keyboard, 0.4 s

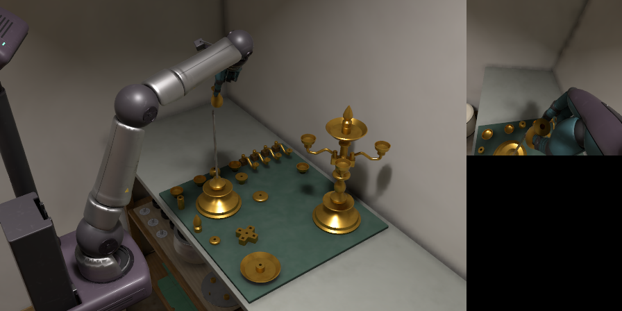R -72 782 1414, -28 96 0, 1 0 100, 7, tips 16 31 124, 16 61 126, 7 45 63, -10 43 56, -22 42 51. Base. Camera 1258, -2 59 81, 100 3 0

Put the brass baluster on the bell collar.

> a7 f14 w7 e1 x7
